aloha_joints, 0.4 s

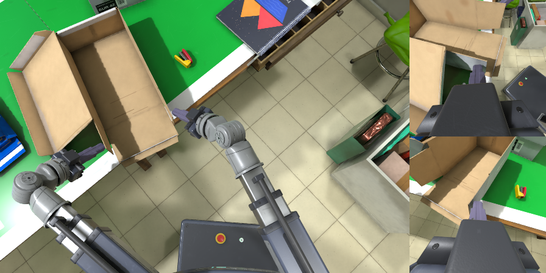R joints -30 39 51 28 -47 -38, 572 232 107, 42 64 -64, 84 -54 0, 0. L joints 56 36 26 48 -92 -92, 450 448 100, 59 -44 -67, -60 -80 0, 0. Torso joints 631. Camera 242 125 1082, 26 2 -97, 7 -100 0
[0.978, 0.036, 0.026, 0.835, -1.607, -1.601, 0.00, -0.531, 0.039, 0.051, 0.492, -0.815, -0.663, 0.00, 0.631]

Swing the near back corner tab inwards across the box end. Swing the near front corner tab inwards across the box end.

[0.847, 0.020, 0.011, 0.805, -1.397, -1.402, 0.00, -0.632, 0.050, 0.062, 0.396, -0.788, -0.537, 0.00, 0.630]
